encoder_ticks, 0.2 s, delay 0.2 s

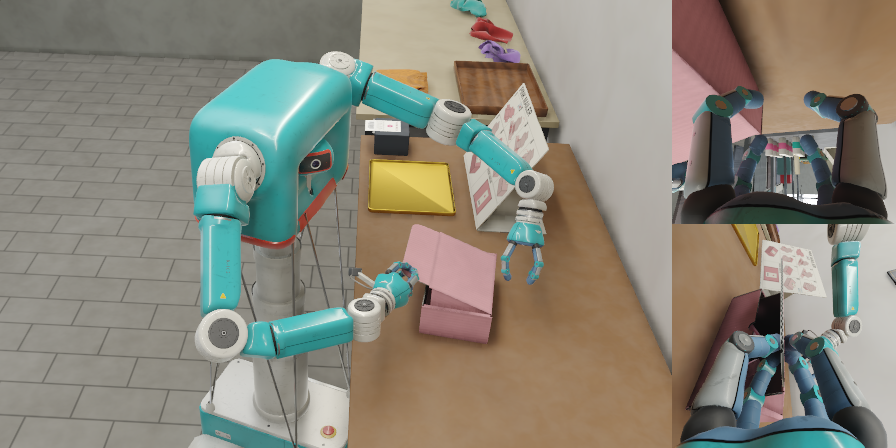R joints 17 50 -36 109 132 -40 -23, 384 -115 145, 14 99 -8, 88 -9 47, 1, tips 0 -9 121, 5 0 122, 0 5 123, -9 0 122. L joints 76 20 -69 42 -72 60 75, 613 21 104, 7 -57 -82, 66 65 -39, 55, tips 0 34 123, 34 0 123, 0 -34 123, -34 0 123. Torso joints 466. Base. Camera 707 -1413 1174, -30 77 -56, 93 37 2
2237,2612,1638,3290,3550,1598,1784,1,0,-9,121,5,0,122,0,5,123,-9,0,122,2910,2271,1266,2521,1226,2727,2906,55,0,34,123,34,0,123,0,-34,123,-34,0,123,466,0,0,2048

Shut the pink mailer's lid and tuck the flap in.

2194,2569,1661,3256,3539,1562,1677,0,0,11,107,-33,2,77,0,-34,75,29,2,82,2893,2267,1254,2569,1214,2682,2971,55,0,34,123,34,0,123,0,-35,123,-33,0,123,466,0,0,2048
